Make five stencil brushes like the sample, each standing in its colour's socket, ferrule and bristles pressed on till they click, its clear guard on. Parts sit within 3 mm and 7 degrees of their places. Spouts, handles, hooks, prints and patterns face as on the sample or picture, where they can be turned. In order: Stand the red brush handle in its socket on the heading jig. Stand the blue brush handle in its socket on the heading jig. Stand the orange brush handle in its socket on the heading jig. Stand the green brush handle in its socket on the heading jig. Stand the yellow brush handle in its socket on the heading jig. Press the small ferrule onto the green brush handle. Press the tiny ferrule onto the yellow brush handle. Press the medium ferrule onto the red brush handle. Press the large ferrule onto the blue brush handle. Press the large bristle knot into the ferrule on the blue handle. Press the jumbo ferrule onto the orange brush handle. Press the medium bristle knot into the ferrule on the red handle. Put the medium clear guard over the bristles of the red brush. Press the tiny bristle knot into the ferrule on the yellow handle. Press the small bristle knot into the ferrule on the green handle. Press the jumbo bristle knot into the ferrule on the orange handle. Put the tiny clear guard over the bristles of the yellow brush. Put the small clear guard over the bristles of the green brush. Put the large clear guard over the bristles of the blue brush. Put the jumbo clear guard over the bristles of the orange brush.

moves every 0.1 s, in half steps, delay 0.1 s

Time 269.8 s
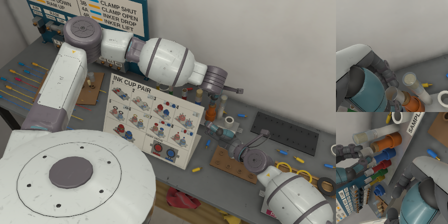C553 R539718405418474551504586550012t524536633i526580636m509555593e623689258 L552726443499600501483501401024t522466653i533421655m509422654e437642432

L507512505
L502512501
L500512500
L500512500
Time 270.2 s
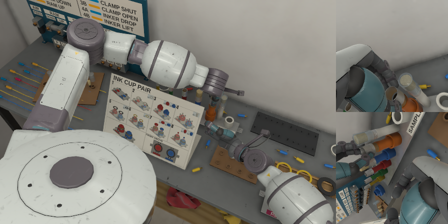C553 R539718405418474551504586550012t524536633i526580636m509555593e623689258 L553728443500600502483502401024t522466653i533421655m509422654e438644432

L500508500
hold
hold
hold
L500508500t502483496i499508498m499508497
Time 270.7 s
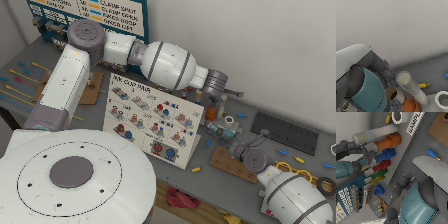C553 R539718405418474551504586550012t524536633i526580636m509555593e623689258 L553729443500600502483502401024t522466653i533421655m509422654e438645432

L500520500t504472491i499514496m498513495e504504500
L500534500t504467488i498516494m499515493e509510499
L500536500i498517494m499516493
L498540499499500502500t503468489
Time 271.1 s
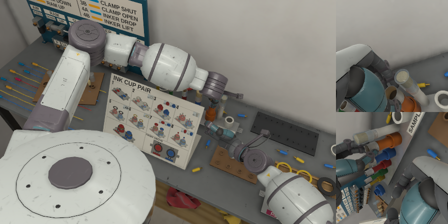C553 R538718404418474551504586550012t524536633i526580636m509555593e623689258 L553731443500600503483503401021t522464652i535422654m508422653e439645432

L499534502i497517495
L499518502
L500502500
L500494500
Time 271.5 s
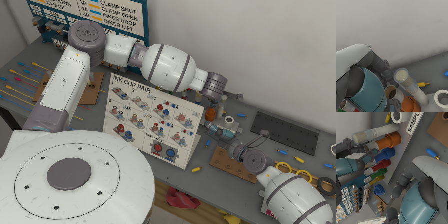C553 R539718404418474551504586550012t524536633i526580636m509555593e623689258 L553731443499600502483502401021t522464653i534422655m508423654e438646432

L500488500
L500488500
hold
hold
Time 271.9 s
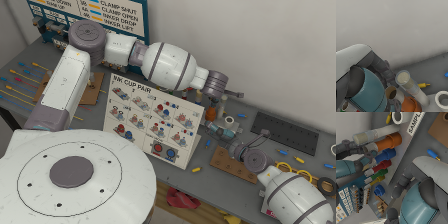C553 R539718405418474551504586550012t524536633i526580636m509555593e623689258 L553730443499600502483502401021t522464653i534422655m508423654e438645432

L500500500
hold
L500504500
L498508499
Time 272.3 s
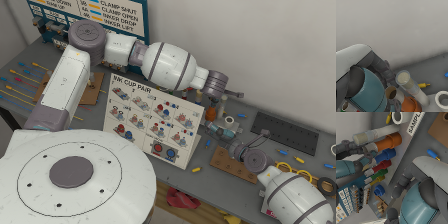C553 R539718405418474551504586550012t524536633i526580636m509555593e623689258 L553730443499600502483502401021t522464653i534422655m508423654e438645432

Le503496499
hold
hold
L500502500
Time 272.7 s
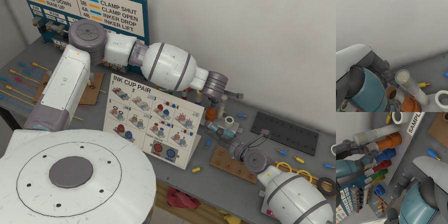C553 R539718405418474551504586550012t524536633i526580636m509555593e623689258 L553731443499600502483502401021t522464653i534422655m508423654e438645432

hold
Lt503472491i497514495m500513495
Lt501488497i499506498m500506498
Lt500501500i501500500m500500499
Li500499500m500499500
hold
Lt500500499i499499500m500499500
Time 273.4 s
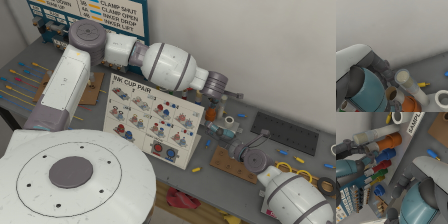C553 R539718405418474551504586550012t524536633i526580636m509555593e623689258 L553731443499600502483502401025t521467653i535421655m508421654e438645432

Lt500501500i500498500m500498500
Lt500505500i500493500m500494500
Lt500506500i500493500m501493500
Lt500503500m501495500
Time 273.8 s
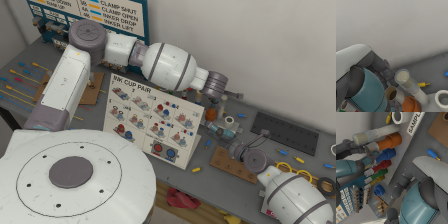C553 R539718405418474551504586550012t524536633i526580636m509555593e623689258 L553731443499600502483502401033t521469653i534416655m508417654e438645432

Li499499500
L500488500t500499500
L500470500
L498444499
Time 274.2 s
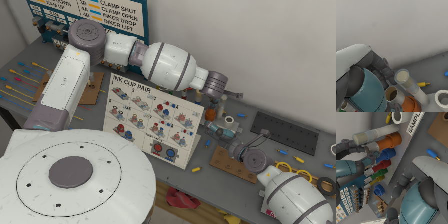C553 R539718405418474551504586550012t524536633i526580636m509555593e623689258 L553729443499600502483502401037t521471653i534413655m509413654e438643432

L496428498e489460495
L483418504500498500500e478454495
L466422509500494500500e462458497
L441440516500492500500e444470500
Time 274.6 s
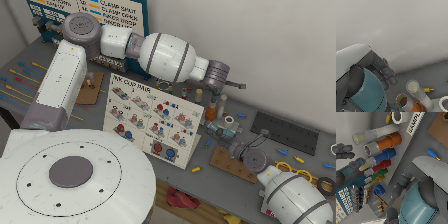C553 R539718405418474551504586550012t524536633i526580636m509555593e623689258 L550714444499600502484502401037t521471653i533413655m509413654e433635431

L423460522500490500500e428478502
L406476528499488502500e416490504
L396482530497486501500e407496500
L391482532497484501500e404498496
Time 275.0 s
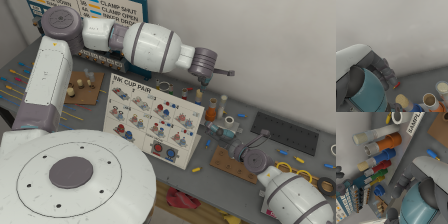C553 R539718405418474551504586550012t524536633i526580636m509555593e623689258 L531706449499600502493502400037t521471653i533413655m509413654e416632432

L389486531500484500500e404498492
L389492531500484500500e402506489
L388496533499484502500e404508486
L387506533499484502500e407514483
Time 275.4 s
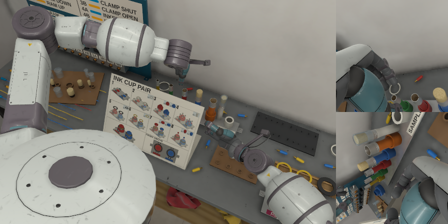C553 R539718405418474551504586550012t524536633i526580636m509555593e623689258 L511704455500600502504502400037t521471653i533413655m509413654e395633429

L389508531499484502500e409514479
L389510531499484502500e408520476
L389512531499484502500e409522473
L389514531500484500500e409524468
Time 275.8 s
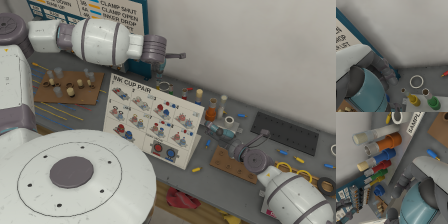C553 R539718405418474551504586550012t524536633i526580636m509555593e623688258 L487705461499600501515501401037t521471653i533413655m509413654e375637424

L389518531500486500500e411528465
L391514532500486500500e414528462
L391514532499484502500e421524460
L389514531499484502500e425526457
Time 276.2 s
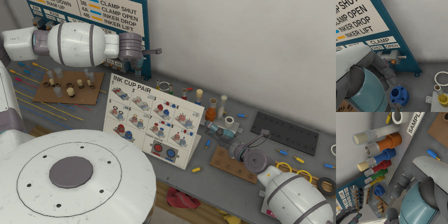C553 R539718405418474551504586550012t524536633i526580636m509555593e623688258 L464708468500600501525501403037t521471653i533413655m509413654e357643416

L389516531500484500500e426528454
L389518531500484500500
L390522530499484502500
L392526530499484502500
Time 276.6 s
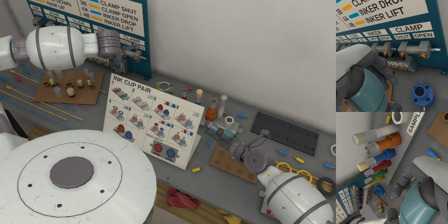C553 R539718405418474551504586550012t524536633i526580636m509555593e623689258 L441712474500600500536500407037t521471653i533413655m509413654e342650407

L394530531500486500500
L394536531500486500500
L394538531502484501500
L397542528502484501500
